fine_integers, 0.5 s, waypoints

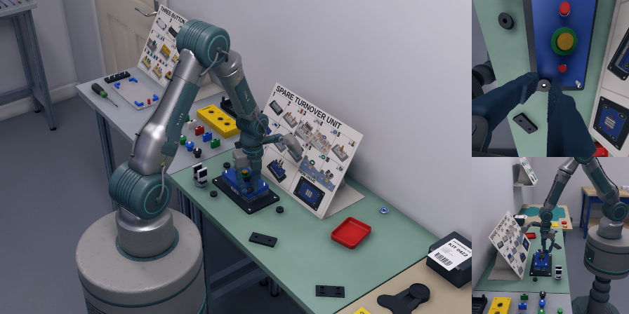R 474 4 927, -1 -1 -100, 87 -50 -1, 22. Base. Camera -745 -1081 2218, 59 56 -58, 68 -74 -2
47387,436,92672,27196,15717,-169,2157,0,0,0

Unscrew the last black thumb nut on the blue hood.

47318,1633,92582,13712,28309,-52,43,-6,-13,-1
